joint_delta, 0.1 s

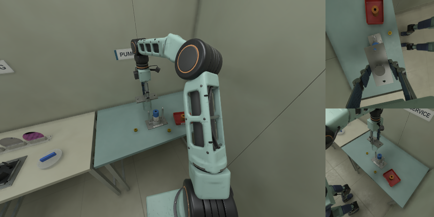R joints 11 37 39 69 -22 81 -75, 588 118 291, 0 0 -100, -98 -19 0, 61. Torso joints 397. Base. Camera 3 119 691, 74 -14 -66, -19 -98 0

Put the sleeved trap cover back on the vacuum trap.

R533509491493497496458491 B500500500
